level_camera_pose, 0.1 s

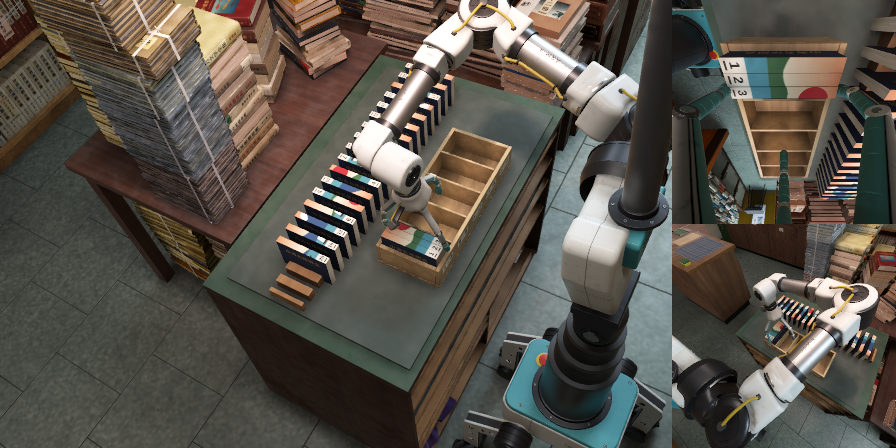R 17 1272 887, 16 96 24, -48 -14 86, 154, tips 0 -90 199, 75 43 200, -64 37 203. Base. Camera 1397, -12 81 57, 99 15 0
R504818472516596524452486586154t500500500i500500500m500500500 B500500500

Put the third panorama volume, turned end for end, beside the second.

R504818472516596524452486586157t500498500i501501500m498501500
